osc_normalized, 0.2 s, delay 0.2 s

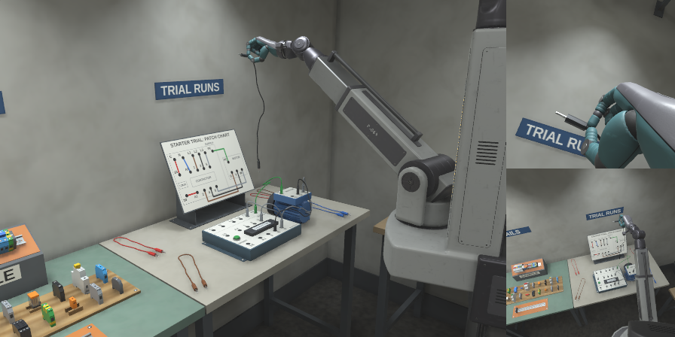R 735 -239 682, 81 11 -57, 57 -33 75, 0, tips 16 40 104, 21 51 102, 7 33 70, -8 29 63, -18 31 57. Base. Camera 34 1213 667, 41 -88 -26, -91 -42 -1

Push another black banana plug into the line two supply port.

[0.092, 0.338, -0.109, 0.008, 0.032, 0.122, 1.00, 0.000, 0.000, 0.000, 0.000, 0.000, 0.000, 0.000, 0.000, 0.000, 0.000, 0.000, 0.000, 0.000, 0.000, 0.000, 0.000, 0.000, 0.000]
